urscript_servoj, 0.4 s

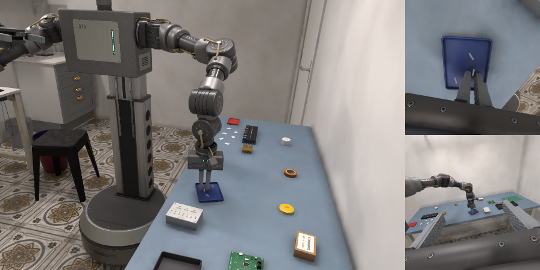R joints 50 37 -18 134 -57 6 -93, 435 -72 439, 16 98 -7, 98 -15 11, 110. L joints 82 60 -110 70 -63 5 -65, 492 578 19, 0 0 -100, 23 -97 0, 9. Torso joints 762. Camera 1260 738 549, -89 -20 -40, -24 97 4
servoj([0.8721, 0.6462, -0.3084, 2.3391, -0.9884, 0.1127, -1.6284]) # right
rq_move(0) # right
servoj([1.4249, 1.0496, -1.9122, 1.2196, -1.1081, 0.0854, -1.1375]) # left
rq_move(235) # left
set_torso([0.762])

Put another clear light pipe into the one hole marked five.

servoj([0.8721, 0.6458, -0.3088, 2.3375, -0.9886, 0.1131, -1.6297]) # right
servoj([1.4483, 1.0794, -1.9035, 1.2732, -1.1355, 0.0684, -1.1210]) # left
rq_move(233) # left
